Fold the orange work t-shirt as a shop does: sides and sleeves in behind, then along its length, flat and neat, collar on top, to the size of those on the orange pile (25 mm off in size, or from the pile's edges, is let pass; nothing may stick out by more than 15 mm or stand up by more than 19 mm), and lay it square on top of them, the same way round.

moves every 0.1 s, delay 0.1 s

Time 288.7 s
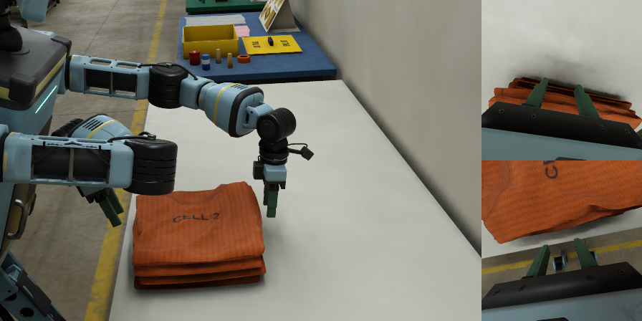C524 R425674557535594501509498400044e456612498 L512679572491600500509501400052e452610611

R504518505 L499504500500500501500
R503511502500500499500 L499503500
R501504500
hold
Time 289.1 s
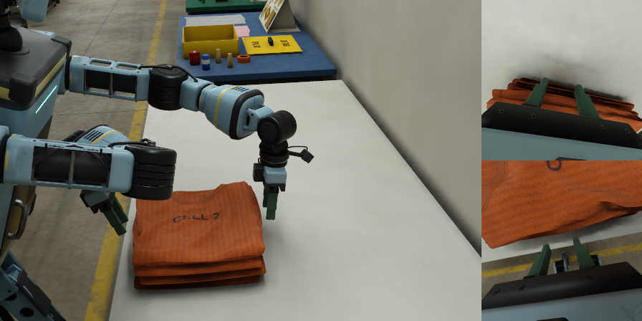C524 R427680558537593501508498400044e455616499 L512681572490599500509501400052e452611611

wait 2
R500500500
Re501496501
hold
R500499500
hold
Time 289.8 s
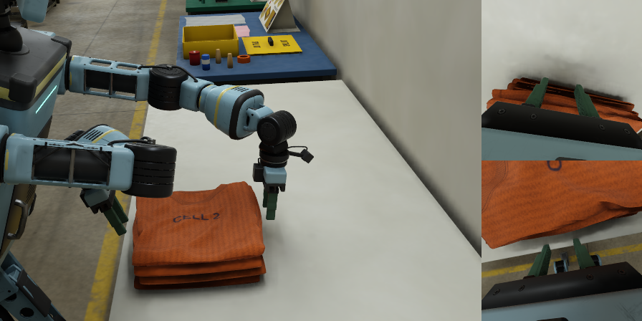C524 R427680558537593501508498400044e455615500 L512681572490599500509501400052e452611611

hold
R501499500 L499500500
R503498500 L497499500
R505498500 L495499500
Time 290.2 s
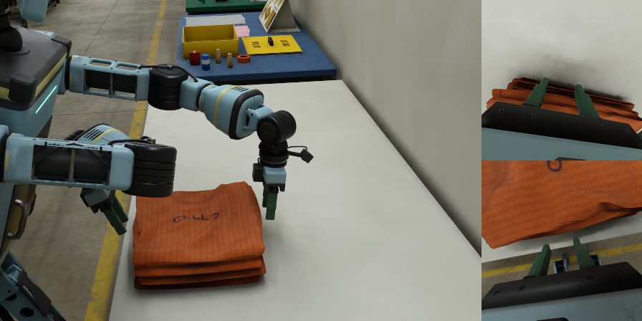C524 R427679558537593501508498400044e455615500 L511681572490599500509501400052e452611611

R506498500 L494499500
R506497500 L494499500
R506497501 L494498499
R507497501 L494498499
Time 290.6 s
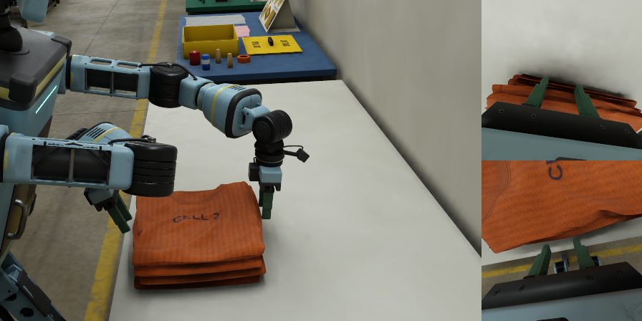C524 R429678558537593501508498400044e455614498 L509680572490600500509501400052e452611615

R508498500 L493498499
R507498500 L494498500
R506498501 L495498500
R505499501 L495498500
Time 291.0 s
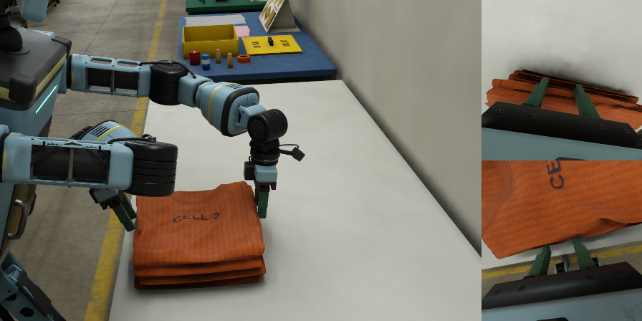C524 R432677558537593501508498400044e456613496 L506679572490600500509501400052e452610618

R504499500 L496499500
L498499500
R501500500
hold
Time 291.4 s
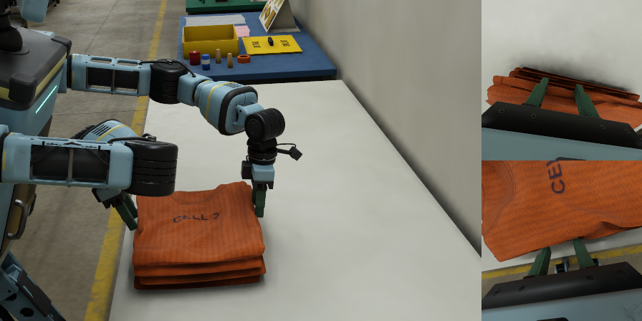C524 R434677558537593501508498400044e456612495 L505679572490600500509501400052e451610620

hold
hold
R496500499 L504500500
R493500498 L508500501
R490500499 L511500501
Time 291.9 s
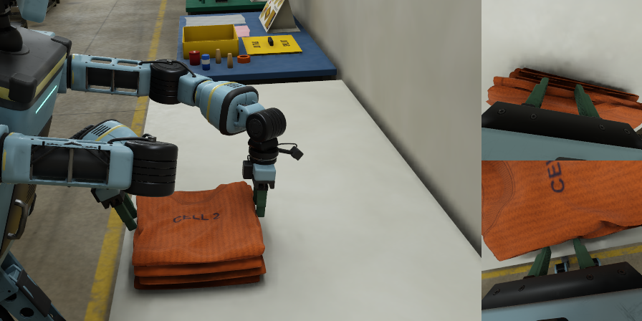C524 R433677558537593501508498400044e456612496 L506679572490599500509501400052e451610619

R489500500 L512500500
R489500501500500501500 L511499500
R490500503 L510497499500500498500
R491499506500500502500 L510492499500500497500
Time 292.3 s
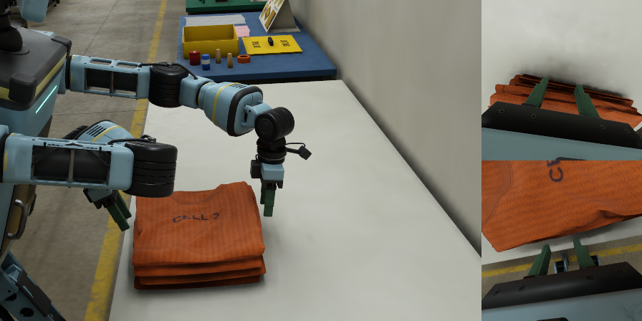C524 R428677558537593501508498400044e456614498 L511678572490599500509501400052e452610614

R493499509500500503500e498499508 L509489499500500497500
R495499511500500503500 L507487500500500497500
R496498513500500503500 L505486500500500497500
R497498513500500503500 L503486500500500498500
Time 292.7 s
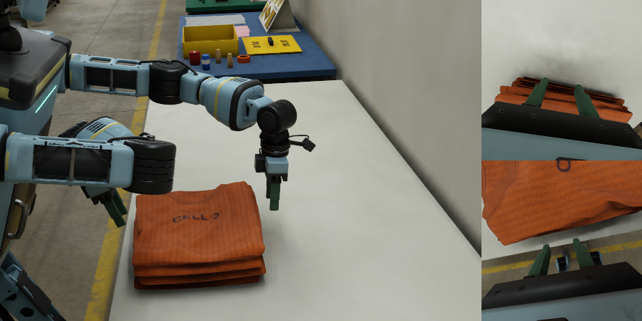C524 R426677562533594502508499400044e455614501 L514673572494600500509500400052e452608612

R499498511 L502488500500500498500e502490504
R500499506500500501500 L501493500
hold
hold
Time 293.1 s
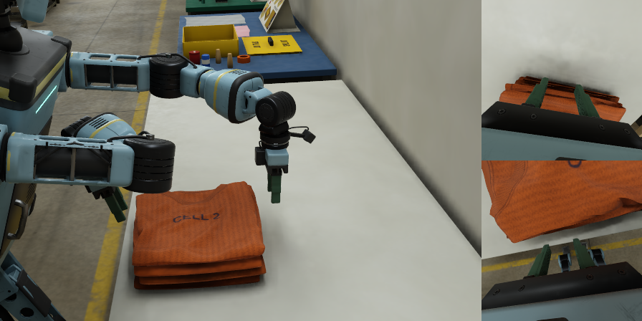C524 R425676566531595501508499400044e454615504 L515669572497600500509500400052e453605614

hold
R498501506500500501497 L498498499500500500503
R497501512500500502495 L495496497500500500507
R497501516500500503500 L494494497
R498501517499500504496 L493493497500500500505
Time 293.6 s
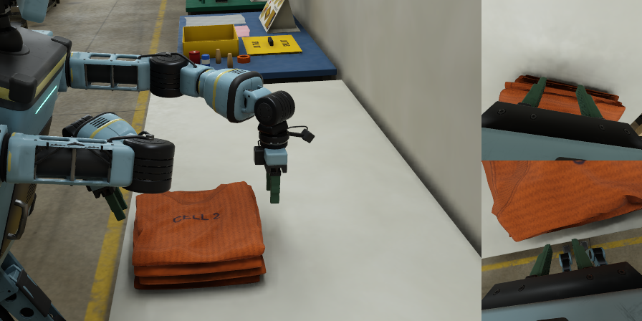C524 R425676569529596501508499400039e453615506 L514669571497600500509500400059e453604615

R498502517499500504500 L492493496
R499502517500500505497 L491492495500500500506
R501501516500500505500e497500507 L490492495500500499500
R503501514500500504500 L490491494500500499506
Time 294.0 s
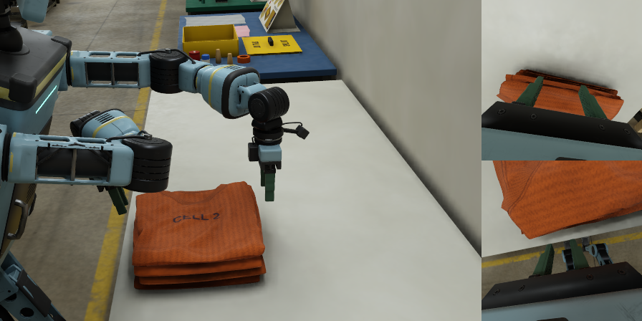C524 R424677576523597501508499400032e451617510 L511666570497600500509500400070e453603618

R504501511500500503500 L489491494
R505502508500500503500 L489490494500500500506
R507500505 L489490494
R507498502500500500497 L489490494500500500506
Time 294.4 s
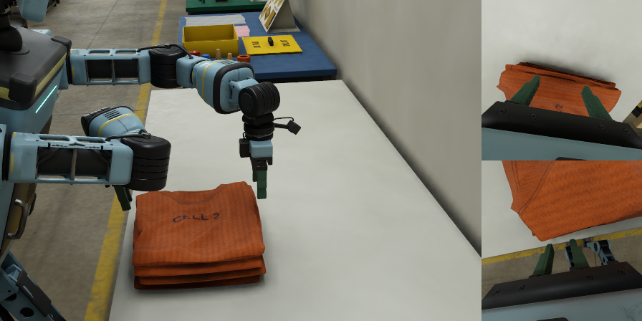C524 R426677581518598500508499400032e451617512 L506662567498600500509500400082e452600622

R507498501 L489491494
R507498500 L490491494500500499505
R506499500 L490492495
R506499500 L491492496500500500504
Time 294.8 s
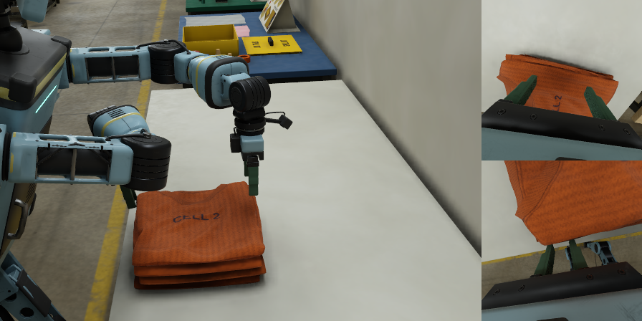C524 R429677581517598500508499400029e451616512 L501658565499600500509500400093e452598624

R505500500 L492493496
R505500500 L492493496500500500503
R504500500 L493494496
R503500501 L495495497
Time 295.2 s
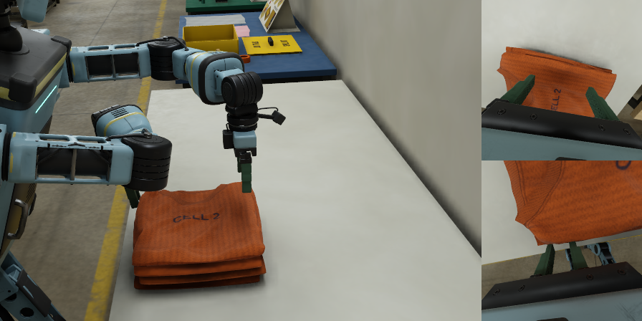C524 R431677581517598500508499400029e451616511 L497654563499600500509500400100e452597625

R502500500 Le500494500
R501500500 L499499499
hold
hold
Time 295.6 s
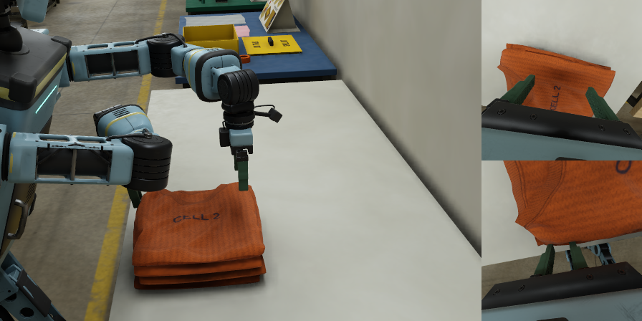C524 R432676582517598500508499400029e452616510 L496653562500600500509500400100e452595625

R496500501 L496500502
R493500501 L492500503
R491500500 L489499505
R490500499 L487499505
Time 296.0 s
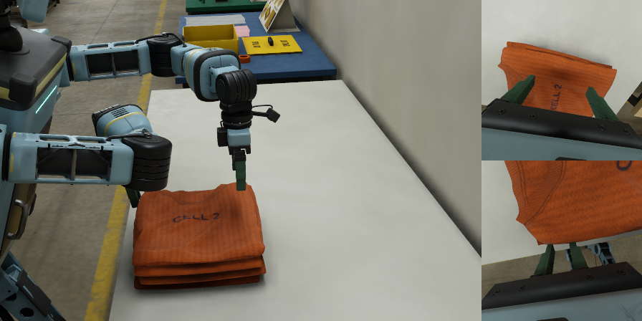C524 R431676582518598500508499400029e451616511 L494653563500600500509500400100e451595627

R491499499 L485499505501499500500
R492498497500500500509 L484499505
R493495492500500501500 L483498506
R493490486500500502514e505494490 L482498506
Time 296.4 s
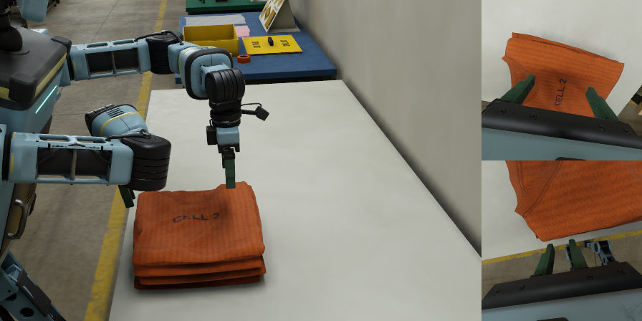C524 R427676581518598500508499400033e451617512 L488653565500600500510500400100e450595632

R493484479500500502500e508491485 L481498506500499500500
R493480473500500502512e509491480 L481499507
R494480469500499503500e509493476 L480499507
R496482468499499504513 L481498507500499500500
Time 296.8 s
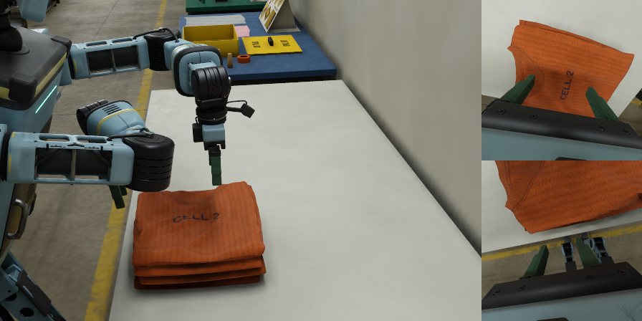C524 R423670573515599501508500400059e454614506 L480652568500600500511500401100e448594638

R499485465499499505500 L481499506
R503485463499499505511 L482499506
R506487462499499505500 L482499506500499501500
R507488462499499504510 L483499506
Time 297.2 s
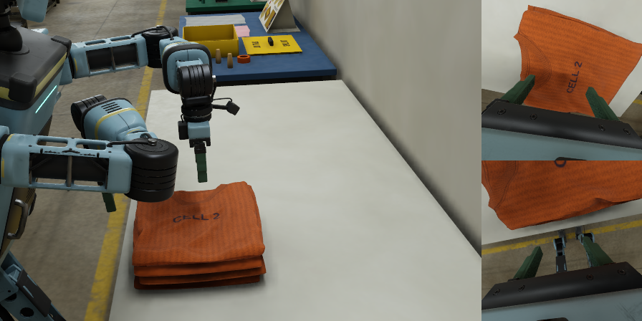C524 R422662558509600501510500401083e457612491 L472651571501600500512500401100e446594644

R509489462499499504500 L485499505
R510491464499499504506 L487499505
R509492468499499503500 L488499504
R507494473499500502500 L490499503
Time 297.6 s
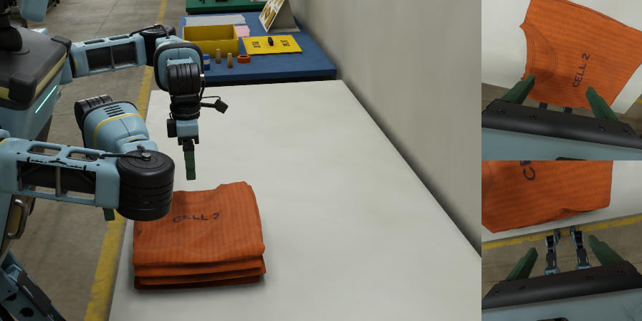C524 R426658542502600501512500401099e457610472 L466651573500600500512500401100e444594648

R505496484 L494499502
R502499495500500501500
L501500501500499500500
L501500500
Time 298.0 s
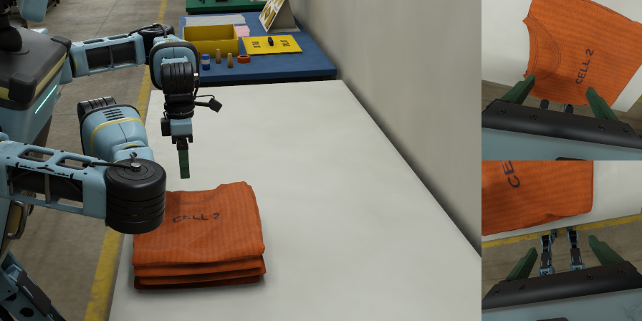C524 R427656534500600500512500401099e455609463 L463650574500600500512500401100e443594649

hold
R500500499 L499500501e499496501
R503499496 L497498508
R505498492 L494496517
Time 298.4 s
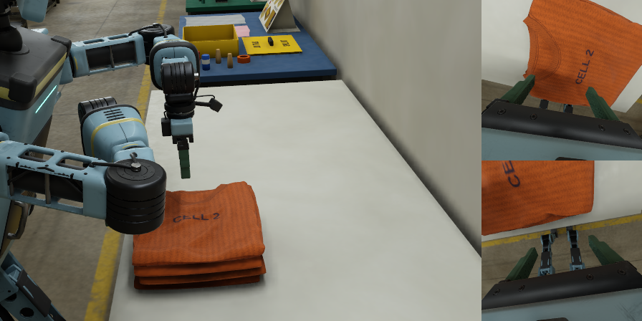C524 R427656534500600500512500401099e455609463 L463650575500600500513500401100e443593649

R507497490 L492496523
R509496488 L491494527
R510496486 L490494530
R510496485e495492481 L489494532
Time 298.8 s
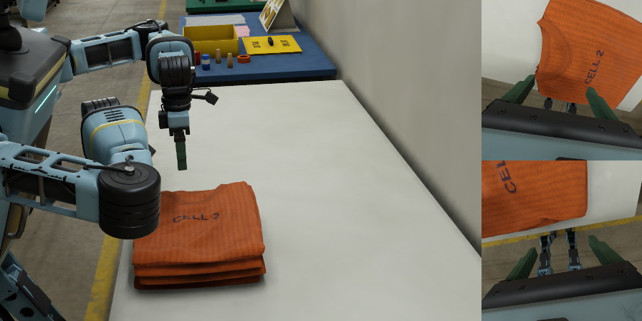C524 R430655530500600501512501401099e454608457 L460648584500600500513500401100e437592658

R511496484 L488494535
R512496483 L487494537e469496529
R513495482 L487494540e465496529
R513495481 L487496541e463499527
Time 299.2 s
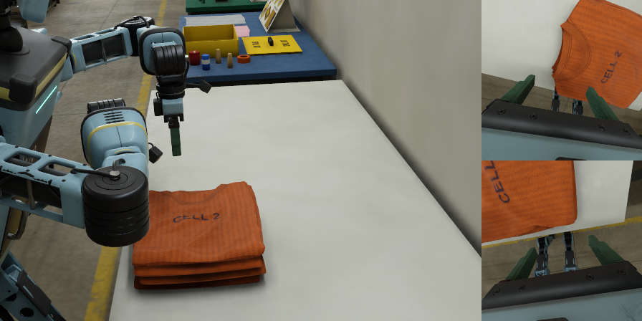C524 R435653523500600501512501401099e450605448 L455646599500600500513500401100e426592671

R514495481 L486498543501500500500
R515494481 L486497543
R514495480499500500500 L486500544
R514494480 L487501544
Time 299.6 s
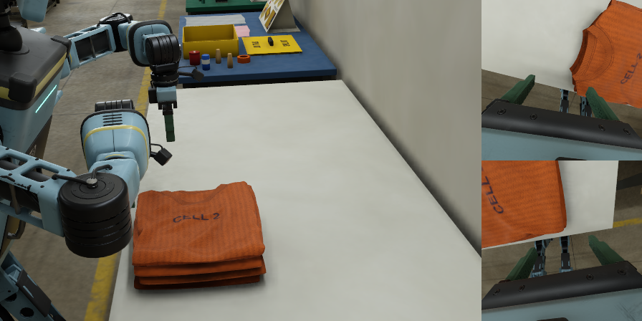C524 R440651515500600501512501401099e445603438 L450644617500600500513500401100e409592683

R513494480 L488501543
R513495481 L488501542
R513496482 L488501541
R513495482 L489501540
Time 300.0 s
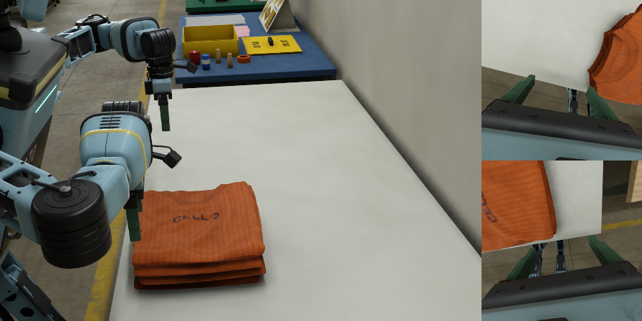C524 R446648506500600500512500401099e439602429 L445645636500600500513500401100e390594690

R512495483 L490502537
R511496485 L491503534
R510497486 L492503532
R509497487 L493503529
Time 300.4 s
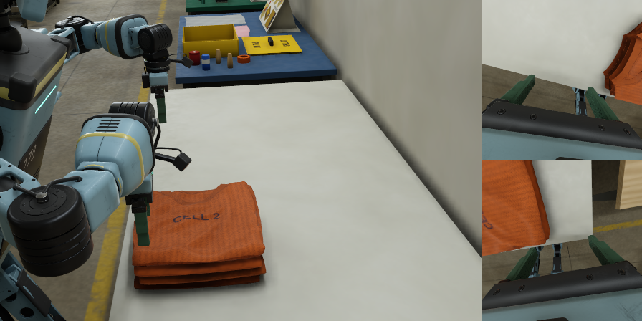C524 R451646498500600500512500401099e434601424 L441645652500600500513500401100e375596692

R508497489 L494503525
R506497491 L495502521
R504498494 L497501512
R502499498500500499500 L498501504
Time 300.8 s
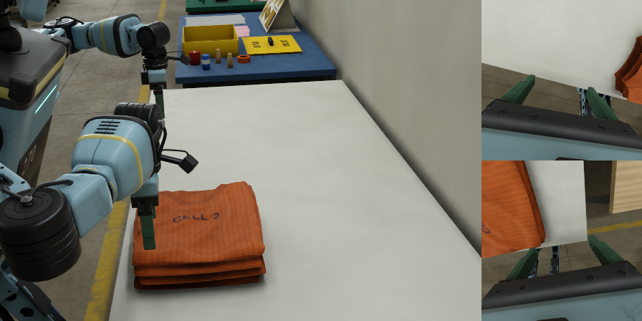C524 R454645493499600500512500401099e431600421 L438647664499600500513500401100e367596692

hold
hold
hold
hold
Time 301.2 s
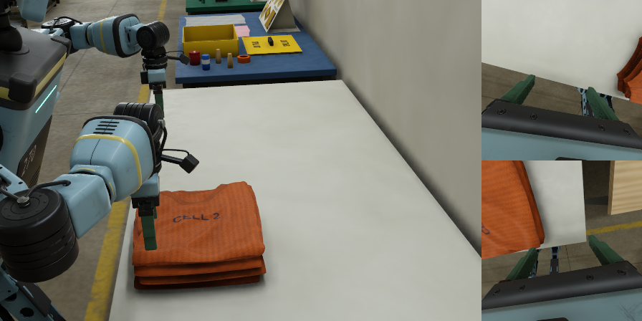C524 R454645493500600500512500401099e430600420 L438647665499600500513500401100e366596692

hold
hold
hold
hold
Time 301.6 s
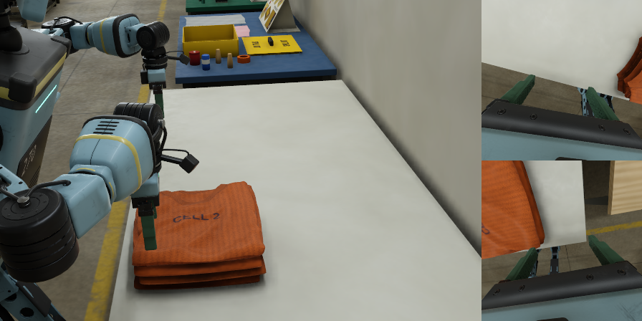C524 R454645493500600500512500401099e430600420 L438647665499600500513500401100e366596692

hold
hold
hold
hold
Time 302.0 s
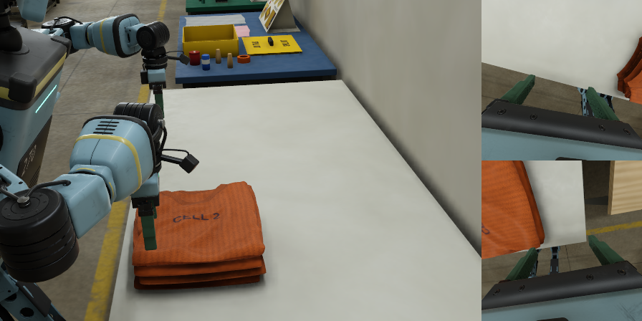C524 R454645493500600500512500401099e430600420 L438647665499600500513500401100e366596692

done
